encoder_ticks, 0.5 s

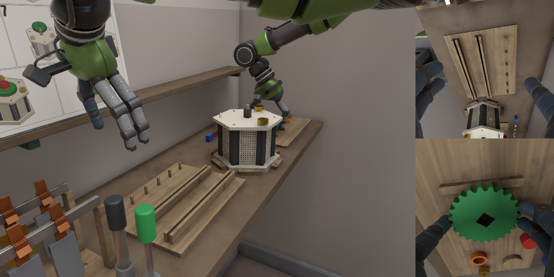R joints -8 21 44 -5 -102 9, 482 -199 42, 7 -17 -98, 100 7 6, 79, tips 0 -48 145, 12 47 146, -12 48 147. L joints 36 4 94 36 -76 138, 474 402 202, -3 -21 -98, 99 -14 0, 99, tips 0 59 146, 12 -58 147, -12 -57 147. Torso joints 842. Base. Camera 102 666 351, 55 -75 -36, -81 -58 -3
1957,2282,2550,1988,886,2148,79,0,-48,145,12,47,146,-12,48,147,2455,2089,3120,2452,1186,3622,99,0,59,146,12,-58,147,-12,-57,147,842,0,0,2048

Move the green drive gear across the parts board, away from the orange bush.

1955,2298,2510,1988,905,2157,64,0,-40,145,12,39,146,-12,41,147,2455,2089,3120,2452,1186,3622,100,0,59,146,12,-58,147,-12,-58,147,842,0,0,2048
